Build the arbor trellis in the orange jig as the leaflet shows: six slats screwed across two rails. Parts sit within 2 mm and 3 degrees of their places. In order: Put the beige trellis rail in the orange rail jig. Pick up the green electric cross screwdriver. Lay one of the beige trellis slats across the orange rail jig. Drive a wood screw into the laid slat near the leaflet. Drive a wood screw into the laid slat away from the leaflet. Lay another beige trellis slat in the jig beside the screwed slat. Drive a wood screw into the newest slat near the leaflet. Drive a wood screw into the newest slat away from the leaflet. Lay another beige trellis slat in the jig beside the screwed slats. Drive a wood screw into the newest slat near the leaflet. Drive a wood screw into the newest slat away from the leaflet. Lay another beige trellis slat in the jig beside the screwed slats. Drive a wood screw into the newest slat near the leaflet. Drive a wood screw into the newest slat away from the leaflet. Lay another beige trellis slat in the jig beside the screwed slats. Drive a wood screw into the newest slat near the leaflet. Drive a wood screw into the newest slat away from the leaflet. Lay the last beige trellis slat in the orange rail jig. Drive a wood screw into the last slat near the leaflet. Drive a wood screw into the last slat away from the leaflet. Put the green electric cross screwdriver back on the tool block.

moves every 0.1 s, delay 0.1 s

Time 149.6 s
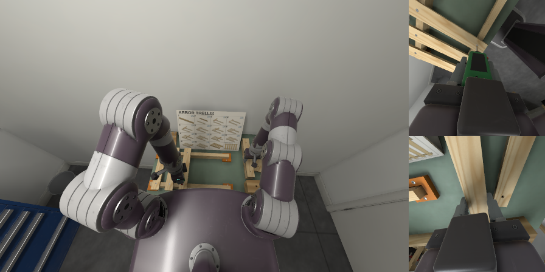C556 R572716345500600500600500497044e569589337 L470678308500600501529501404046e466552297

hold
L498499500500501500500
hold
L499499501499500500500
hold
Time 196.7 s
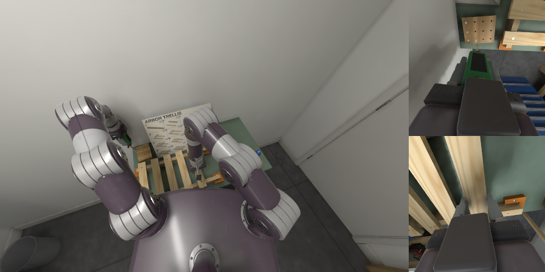C556 R492712326500600500594500534044e500585318 L385678360500600500521500402046e416575316

hold
R501503499 L506503503
R500505499 L509507507
R501504499 L507508506
L503504502
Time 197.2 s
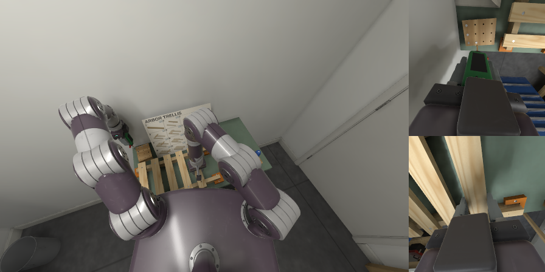C556 R492714327500600500594500534044e499587318 L386680361500600499521499402046e417576318

L502504499
L501503498
L501503498
L501505499
hold
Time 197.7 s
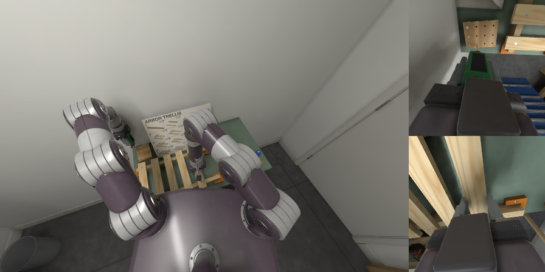C556 R492714327500600500594500534044e499587318 L387682362500600500521500402046e416578319

R500499500
hold
L501501498
L502493498
L502483498
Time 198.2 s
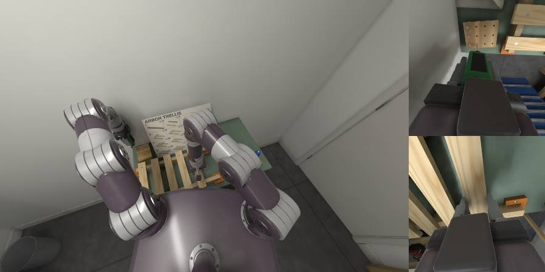C556 R491714327500600500594500534044e499587318 L386683363500600500521500402046e416579319

L501472499
L503469498
L508470496
L514475494
L527482492500501500500
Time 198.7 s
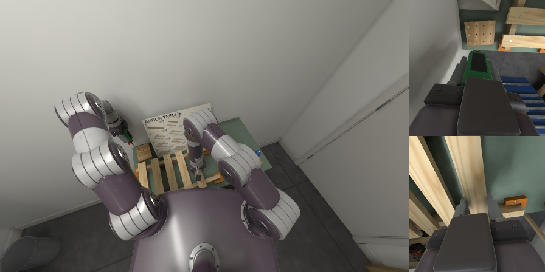C556 R492714326500600500594500534044e499587318 L388671362500600500521500402046e419570316

L541488489
L549492487
L552494487
L552496489
L552497492500501499500
